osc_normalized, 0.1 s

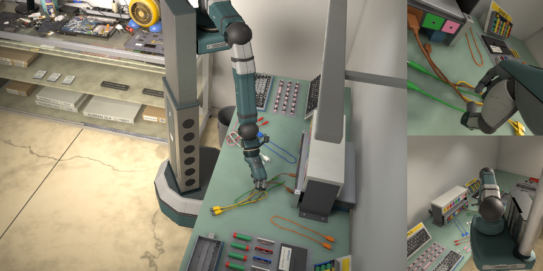R 32 -638 36, -3 0 -100, -3 -100 0, 11, tips 18 28 106, 17 66 108, 6 43 74. Base. Camera -495 -1496 1255, 24 68 -69, 95 -33 0

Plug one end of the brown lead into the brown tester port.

[0.019, 0.001, -0.033, -0.003, -0.005, -0.002, 0.77, 0.000, 0.000, 0.000, 0.000, 0.000, 0.000, 0.000, 0.000, 0.000, 0.000, 0.000, 0.000]
